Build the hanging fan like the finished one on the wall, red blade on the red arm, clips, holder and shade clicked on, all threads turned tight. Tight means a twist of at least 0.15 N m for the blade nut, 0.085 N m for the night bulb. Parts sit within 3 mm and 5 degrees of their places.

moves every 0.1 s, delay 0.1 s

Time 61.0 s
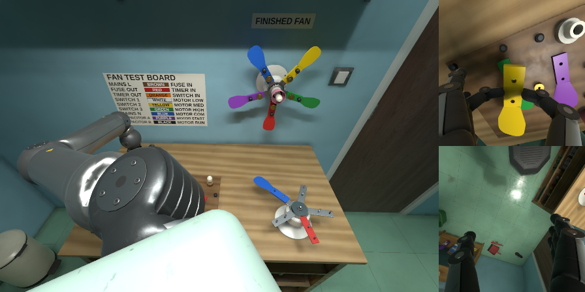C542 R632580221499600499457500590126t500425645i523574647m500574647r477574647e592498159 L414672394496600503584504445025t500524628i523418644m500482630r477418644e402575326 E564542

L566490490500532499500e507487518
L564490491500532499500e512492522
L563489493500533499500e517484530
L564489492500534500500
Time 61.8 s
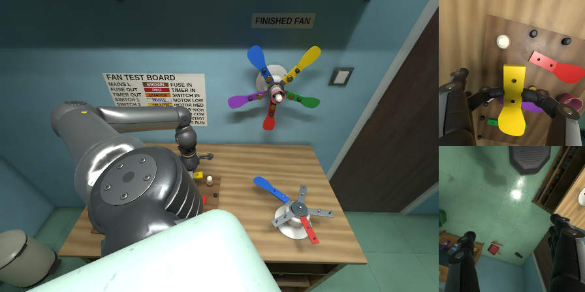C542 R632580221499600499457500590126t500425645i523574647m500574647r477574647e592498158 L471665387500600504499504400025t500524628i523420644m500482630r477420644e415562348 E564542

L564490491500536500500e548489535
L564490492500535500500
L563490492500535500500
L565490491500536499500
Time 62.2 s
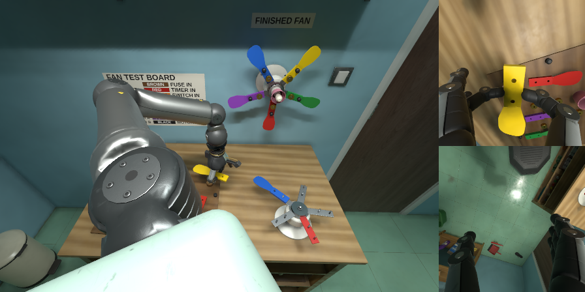C542 R631580221499600499457500590126t500425645i523574647m500574647r477574647e592497158 L499661383501600503447503415025t500524628i523420644m500482630r477420644e435556363 E564542

L564491490501535500500
L562493489501534500500
L565493488500534499500
L564494487500533500500
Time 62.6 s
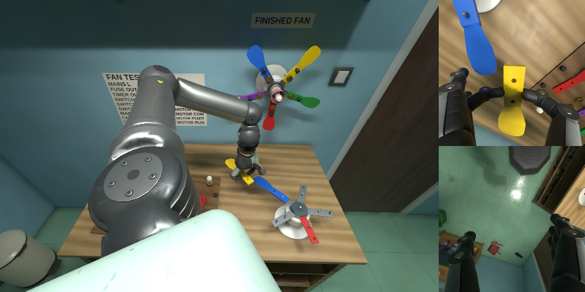C542 R631580221499600499457500590126t500425645i523574647m500574647r477574647e592497158 L528658379503600502411503455025t500524628i523420644m500482630r477420644e461552372 E564542

L565495487501532500500
L565495487501532499500
L563496487501531500500e565494491
L557496488501527500500e561494486
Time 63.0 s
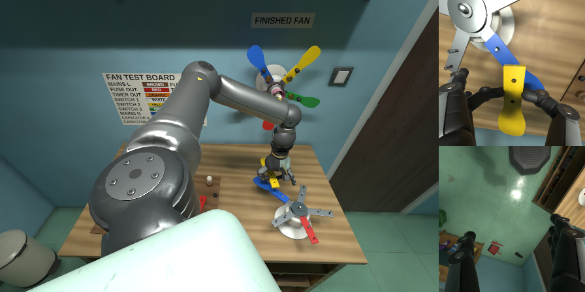C542 R631580221499600499457500590126t500425645i523574647m500574647r477574647e591497158 L556657373503600500400503502025t500524628i523420644m500482630r477420644e488550372 E564542

L552496489501523500500
L542499491500519499500
L532502493500515499500
L519505496501509499500
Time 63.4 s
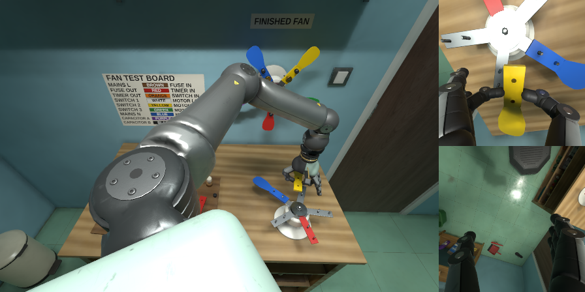C542 R631581221499600499457500590126t500425645i523574647m500574647r477574647e591498158 L578657369503600499407503538025t500524628i523420644m500482630r477420644e510549365 E564542

L509507498501504500500
L502505499500502500500
hold
hold
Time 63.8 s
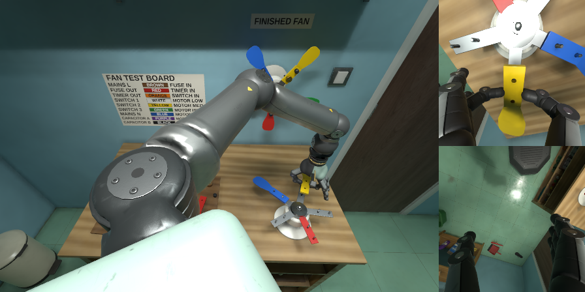C542 R631580221499600499457500590126t500425645i523574647m500574647r477574647e591498158 L584660367502600499411503546025t500524628i523420644m500482630r477420644e517551362 E564542

hold
hold
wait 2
L499501500
L499503500
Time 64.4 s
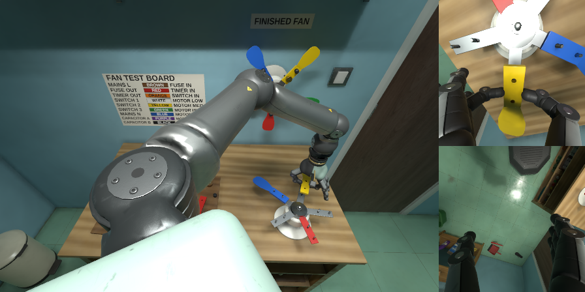C542 R631580221499600499457500590126t500425645i523574647m500574647r477574647e591498158 L584660367503600498411503546025t500524628i523420644m500482630r477420644e517551362 E564542

L499504499500501500500
L499504499
L499504499500501500500
L498505499
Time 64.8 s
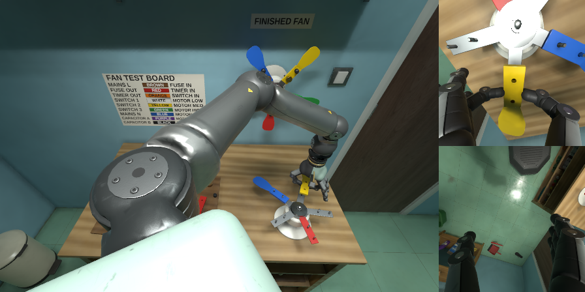C542 R631580221499600499457500590126t500425645i523574647m500574647r477574647e591498158 L585662367503600498412503547025t500524628i523420644m500482630r477420644e518552362 E564542

L498505499
L499504500
L500504500
L499504499
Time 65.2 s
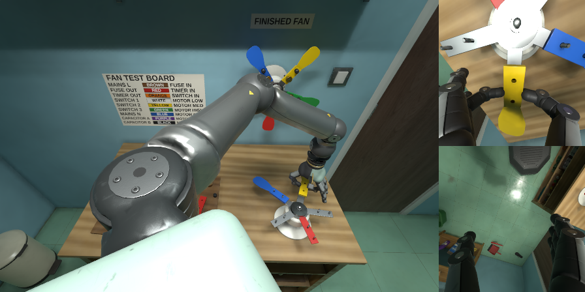C542 R631580221499600499457500590126t500425645i523574647m500574647r477574647e591498158 L584664367503600498412503548025t500524628i523420644m500482630r477420644e518553361 E564542

L499505499
L499505499
L499504499
L499504500
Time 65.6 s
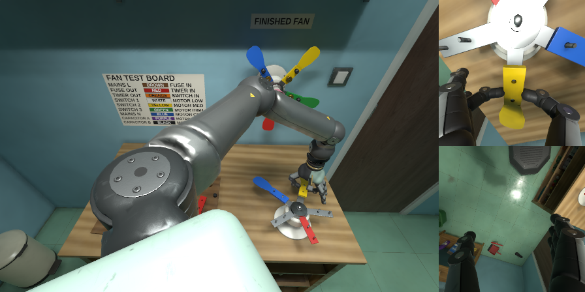C542 R631580221499600499457500590126t500425645i523574647m500574647r477574647e591498158 L584667367503600498412503548025t500524628i523420644m500481630r477420644e519555361 E564542

L499504500
L499504500
L499503500
L499502500
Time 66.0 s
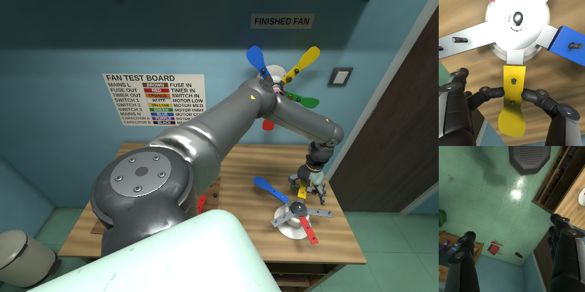C542 R631580221499600499457500590126t500425645i523574647m500574647r477574647e591498158 L584669367503600498412503548025t500524628i523420644m500481630r477420644e519556361 E564542

hold
hold
hold
Lt500497499m500505498
L499499500500499500500t500501500m500501500
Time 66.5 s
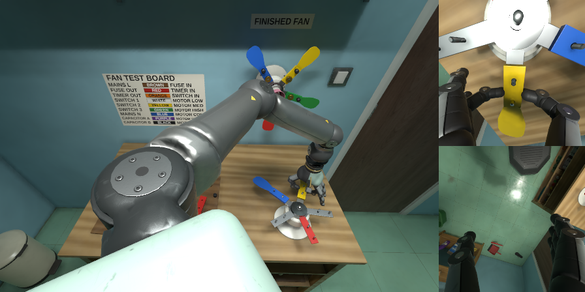C542 R631580221499600499457500590126t500425645i523574647m500574647r477574647e591498158 L584669367503600498412503548025t500524628i523420644m500481630r477420644e519557361 E564542

Lm500499500
Lt500501500
Lt500501500m500499500
L499497499t500501500
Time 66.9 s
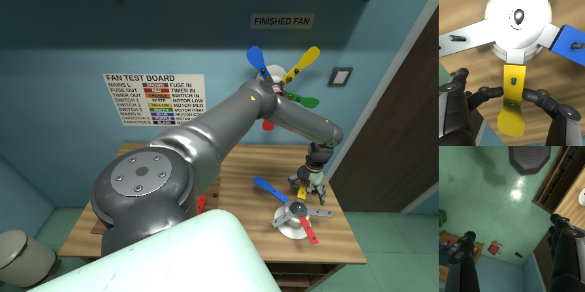C542 R631580221499600499457500590126t500425645i523574647m500574647r477574647e591498158 L584669368503600498412503547028t500525628i523420644m500480631r477420644e519557361 E564542

L495486499t500506500i500499499m500495499r500499499
L487476501500502500500t500508500i500488493m500490499r500488493e489483508
L468477505500512500500t500506500i500486492m500490499r500486492
L448486509500523500500t500502500i500487492m500494500r500487492
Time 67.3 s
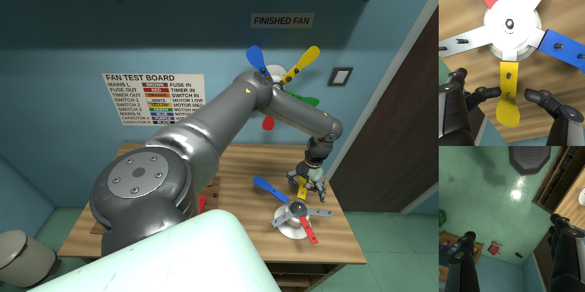C542 R631580221499600499457500590126t500425645i523574647m500574647r477574647e591497158 L581662368503600499413503550039t500530628i523414642m500474630r477414642e516552363 E564542

L437495511500529500500t500500501i500489492m500499501r500489492e446493520
L434501512500531500500t500499501i500492493r500492493e444502515
L434503512500531501500i500491493r500491493e442508512
L435503511500531501500
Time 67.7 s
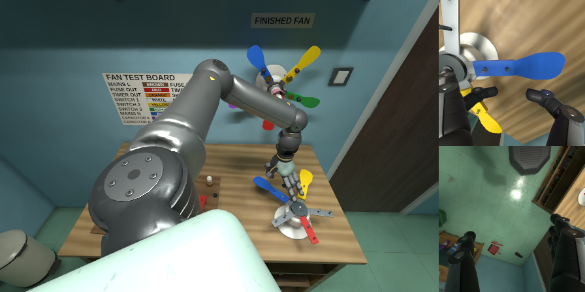C542 R631580221499600499457500590126t500425645i523574647m500574647r477574647e591497157 L554660374503600498443503582043t500531629i523403634m500471631r477403634e493548371 E564542

L434503510500530501500i500496496r500496496
L434503510500529500500e442508498
L435505509500528500500i500499499r500499499e443510493
L433506509500528501500e445510488
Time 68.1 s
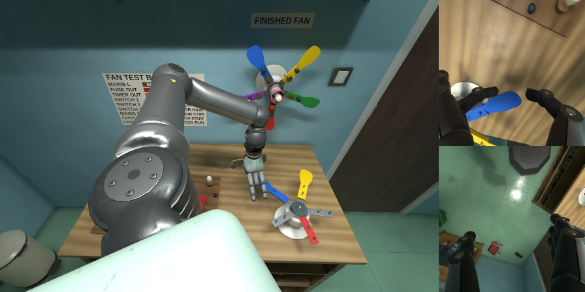C542 R631580221499600499457500590126t500425645i523574647m500574647r477574647e591498158 L526662379501600497484503599042t500531629i523398630m500471631r477398630e466551372 E564542

L436506508501527500500e448507485
L435507508501527500500
L435509506500526501500
L434510506500526501500
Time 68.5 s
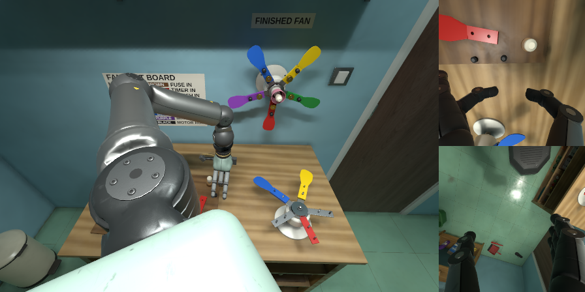C542 R631580221499600499457500590126t500425645i523574647m500574647r477574647e592497158 L498665383500600497524503597042t500531629i523397629m500471631r477397629e441555366 E564542

L437509506501526500500
L435509506501527500500
L434510506500527500500e469497476
L433510506500528500500e472496476
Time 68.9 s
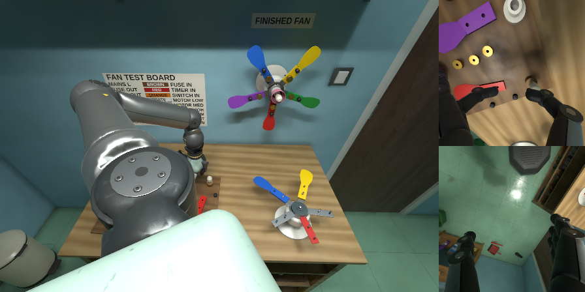C542 R631580221499600499457500590126t500425645i523574647m500574647r477574647e592498158 L469670387498600497560503580042t500531629i523397629m500471631r477397629e423555356 E564542

L435510506501528500500
L436509506501528500500
L434509506501530500500e488490488
L435509506501530500500e492493491
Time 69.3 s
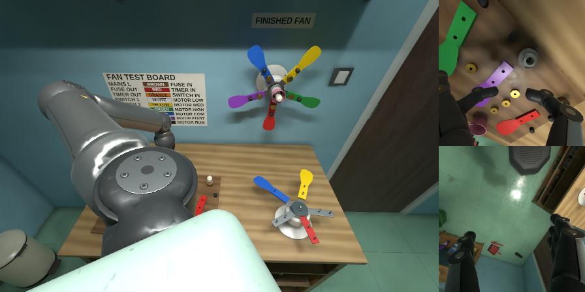C542 R632580221499600499457500590126t500425645i523574647m500574647r477574647e592498158 L441674391498600498587503549042t500531629i523397629m500471631r477397629e414551347 E564542

L440509505501528500500e496493496
L446509504501526500500e500496500
L457509504501522501500e504500504
L468510503501518501500e504504505
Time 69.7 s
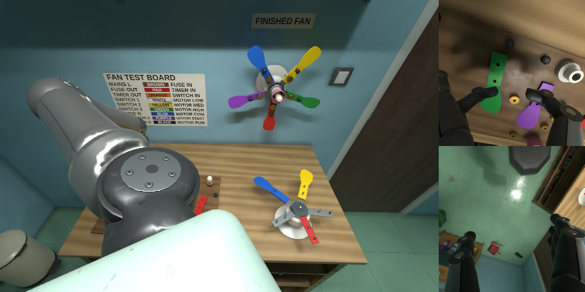C542 R632580221499600499457500590126t500425645i523574647m500574647r477574647e593498158 L416679393498600500599502511042t500531629i523397629m500471631r477397629e412549345 E564542

L481511501500511500500
L491510500500504500500
L497506499
L499502499
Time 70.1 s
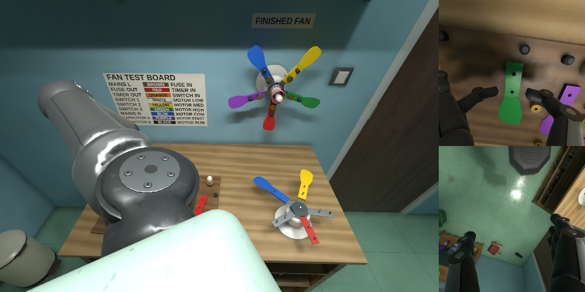C542 R632580221499600499457500590126t500425645i523574647m500574647r477574647e592498158 L409683394497600500600503496042t500531629i523397629m500471631r477397629e414551347 E564542

L500499499501500500500
hold
hold
hold
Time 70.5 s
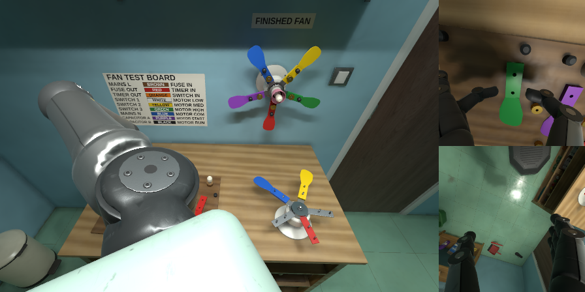C542 R632580221499600499457500590126t500425645i523574647m500574647r477574647e592498158 L409684394497600500600503496042t500531629i523397629m500471631r477397629e414551347 E564542

L500501498
L500504497
L500504497
L500504497
L500504498
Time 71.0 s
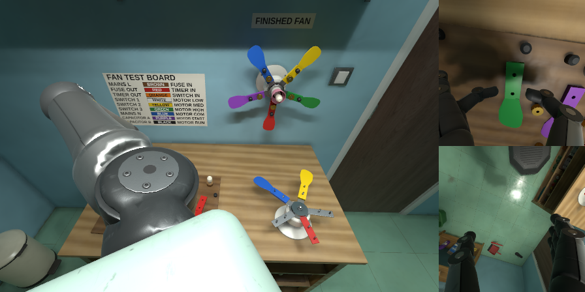C542 R632580221499600499457500590126t500425645i523574647m500574647r477574647e592498158 L409685394497600500600503497042t500531629i523397629m500471631r477397629e414552347 E564542

L500504499
L500504500
L499504500
L499502501e513495512
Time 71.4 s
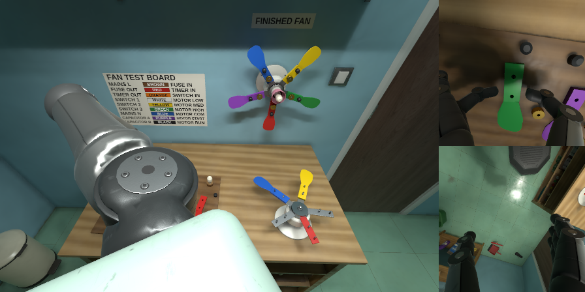C542 R632580221499600499457500590126t500425645i523574647m500574647r477574647e592498158 L409688394497600500600503496042t500531629i523397629m500471631r477397629e415554348 E564542

L499503499e522491521
L500505497e523494519
L501505498500501500500e518499514
L500504499e515501511
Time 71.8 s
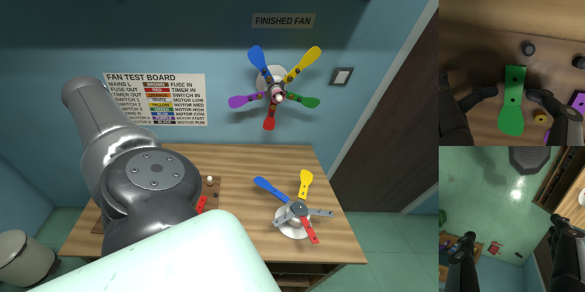C542 R632580221499600499457500590126t500425645i523574647m500574647r477574647e592498158 L409690394497600500600503497042t500531629i523397629m500471631r477397629e423552355 E564542

L499503498e512502510
L499499498e499501498
hold
hold
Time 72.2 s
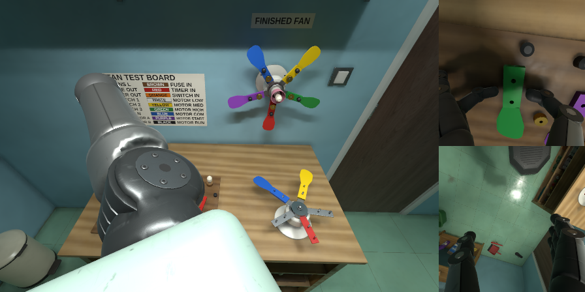C542 R631580221499600499457500590126t500425645i523574647m500574647r477574647e592498158 L409690394497600500600503496042t500531629i523397629m500471631r477397629e425551357 E564542

hold
hold
hold
hold
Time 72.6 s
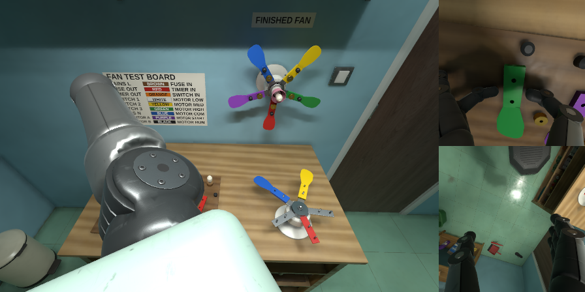C542 R632579221499600499457500590126t500425645i523574647m500574647r477574647e592497158 L409690394497600500600503496042t500531629i523397629m500471631r477397629e425551357 E564542

hold
hold
Lt500496501m500504500
L499499499500501500500t500492500m500507500
Lt500489500m500510500e505499503
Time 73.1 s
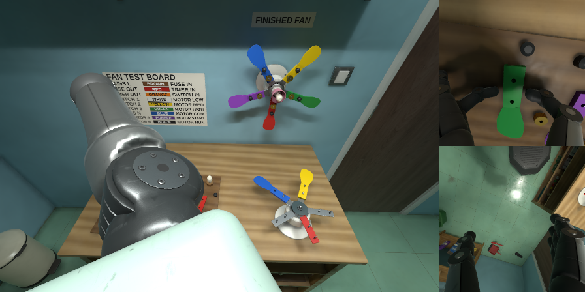C542 R632579221499600499457500590126t500425645i523574647m500574647r477574647e592497158 L409690394497600500600503496040t500530629i523397629m500473631r477397629e425551357 E564542

Lt500489500m500511500
Lt500491500m500505500
Lt500504499m500502498
Lt500502498i500504503m500507496r500504503
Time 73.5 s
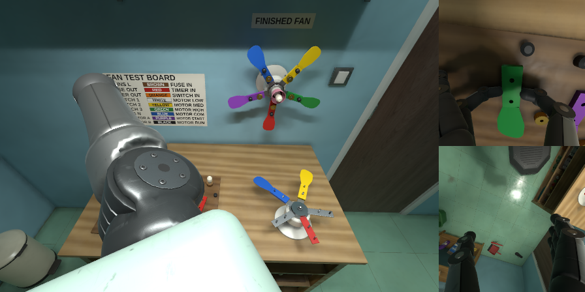C542 R632580221499600499457500590126t500425645i523574647m500574647r477574647e592498158 L409690394497600500600503495026t500521630i523397629m500478632r477397629e426551357 E564542

Lt500500497i500506505m500512494r500506505
Lt500497497i500506505m500510495r500506505
Lt500493497i500506505m500510496r500506505
L501496498i500506505m500509497r500506505
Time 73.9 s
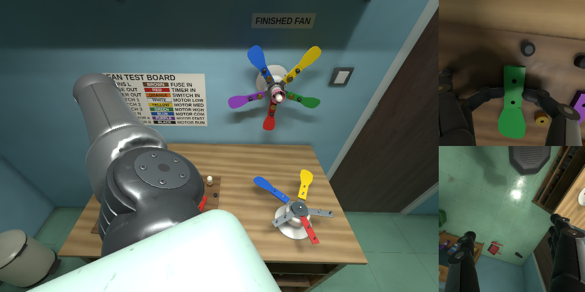C542 R632580221499600499457500590126t500425645i523574647m500574647r477574647e592498158 L409691394497600500600503495025t500525628i523402633m500482629r477402633e426551357 E564542

L501485497i500507505r500506505
L504472497500499500500i500507505r500507505e487477489
L521464494500495500500i500507504m500510496r500507504
L541465491500490500500i500507504r500506504
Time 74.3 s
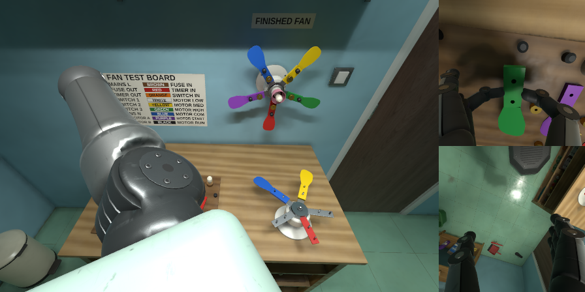C542 R632580221499600499457500590126t500425645i523574647m500574647r477574647e592498158 L411683393497600500600503496025t500524628i523410639m500481630r477409639e422546354 E564542

L557473489500486500500i500507504r500506504
L564484488500484500500i500507504r500506504
L569490488499483499500i500507503r500503502e504505504
L566491489499484499500e505511506
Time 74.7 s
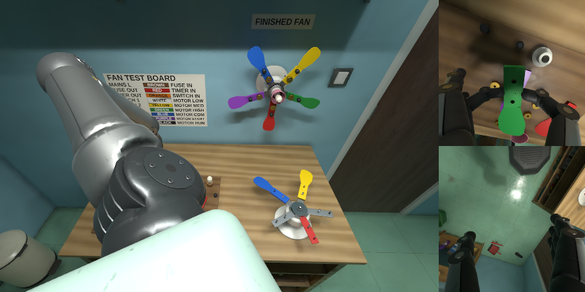C542 R632580221499600499457500590126t500425645i523574647m500574647r477574647e592498159 L436673389497600500598503517025t500524628i523417643m500482630r477416643e419538351 E564542

L568490488500485499500
L565489487500486500500i500502501r500498499
L565490486499487500500
L567490487499488500500
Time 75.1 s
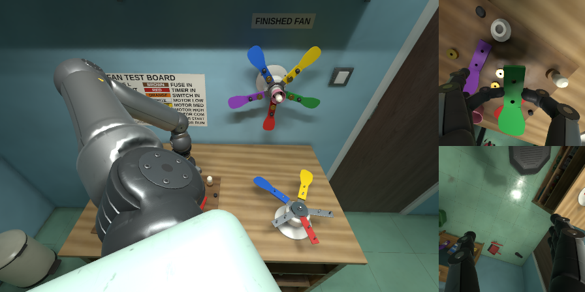C542 R632580221499600499457500590126t500425645i523574647m500574647r477574647e592498158 L465669383497600499592503538025t500524628i523422645m500482630r477415643e422542354 E564542

L568490487500489500500r500498498
L566490487500489500500
L567489487500489500500
L565489487500489500500r500503502
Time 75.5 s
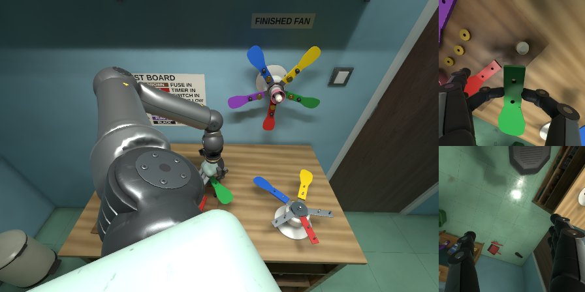C542 R631580221499600499457500590126t500425645i523574647m500574647r477574647e592498158 L494665378497600499584503554025t500524628i523423645m500482630r477414641e435550363 E564542

L566490486500488500500r500506503
L565491485500488500500e554516516
L566491483500488500500r500502501
L565490483500487500500r500502501
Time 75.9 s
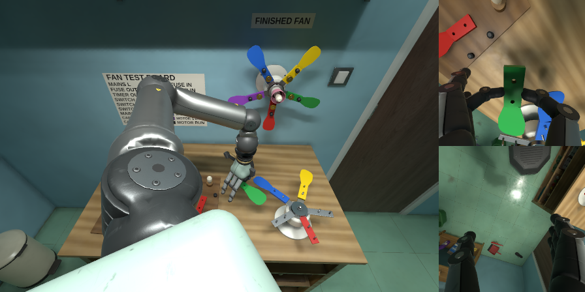C542 R631580221499600499457500590126t500425645i523574647m500574647r477574647e592497158 L523661372498600498574503567025t500524628i523423645m500482630r477419644e455558370 E564542

L565492479500486500500
L563493478500486500500e562507499
L563495475500486499500e566499495
L563495474501485499500e566490491
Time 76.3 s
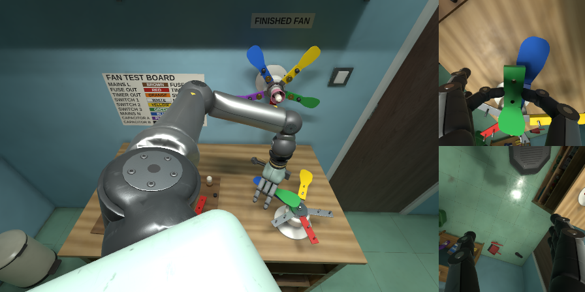C542 R631580221499600499457500590126t500425645i523574647m500574647r477574647e591498158 L551659363498600497558504581025t500524628i523423645m500482630r477420644e481563372 E564542

L561495473501484500500e566491485
L561495472500483500500e565494479
L556496473500484499500e559493476
L550497476501485499500e552494474
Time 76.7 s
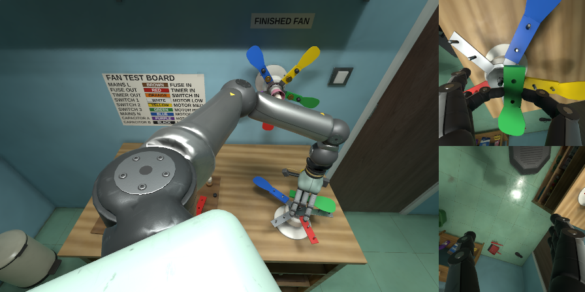C542 R631580221499600499457500590126t500425645i523574647m500574647r477574647e591498158 L578658351498600497537504593025t500524628i523423645m500482630r477420645e509559366 E564542

L541499481500487499500e542500476
L532502485500489499500e533504478
L519505490500493499500
L510507494500496499500
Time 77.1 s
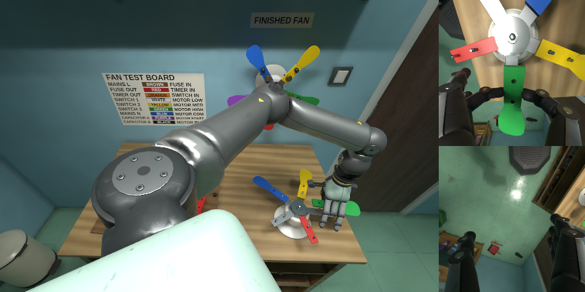C542 R631580221499600499457500590126t500425645i523574647m500574647r477574647e591498158 L594658343499600497519503598025t500524628i523423645m500482630r477420645e526558356 E564542

L502506498
L500501500
hold
hold
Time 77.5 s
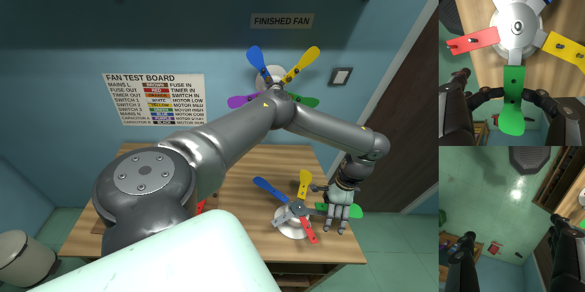C542 R631580221499600499457500590126t500425645i523574647m500574647r477574647e591498158 L596661342500600497517503599025t500524628i523423645m500482630r477420645e529559353 E564542

hold
hold
L498499500
hold
L498499500
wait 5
L499500500
L499502500500501500500
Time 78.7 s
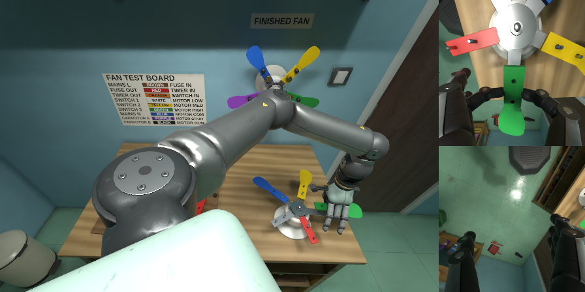C542 R631580221499600499457500590126t500425645i523574647m500574647r477574647e591498158 L596661342500600497517503599025t500524628i523423645m500482630r477420645e529559354 E564542

L499504499500502499500
L499505499
L498505500
L499504500
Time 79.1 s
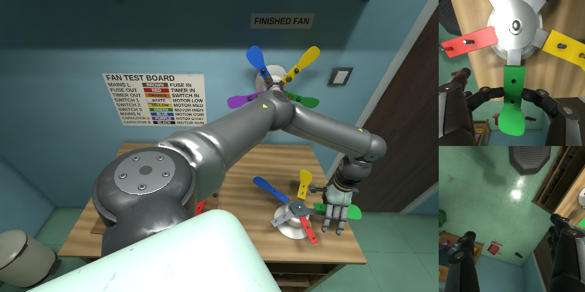C542 R631580221499600499457500590126t500425645i523574647m500574647r477574647e591498158 L596663342500600497519503598025t500524628i523423645m500482630r477420645e529560354 E564542

L499504500
L499504499
L499505500
L499505500
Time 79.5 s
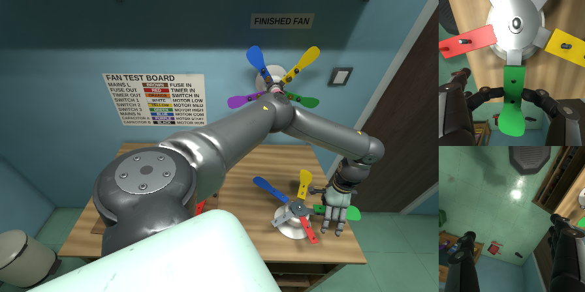C542 R631580221499600499457500590126t500425645i523574647m500574647r477574647e591498158 L596665342500600497519503598025t500524628i523423645m500482630r477420645e529562353 E564542

L499505500
L499505500
L499505500
L499505500
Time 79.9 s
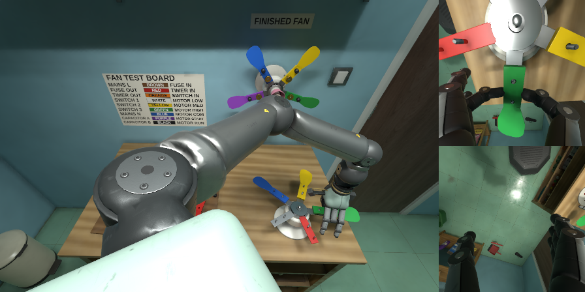C542 R631580221499600499457500590126t500425645i523574647m500574647r477574647e591498158 L596668342500600497519503598025t500524628i523423645m500481630r477420645e530563353 E564542

L499503500
hold
hold
L499500500500499500500t500496499m500508497r500501500
Lt500498499m500503499
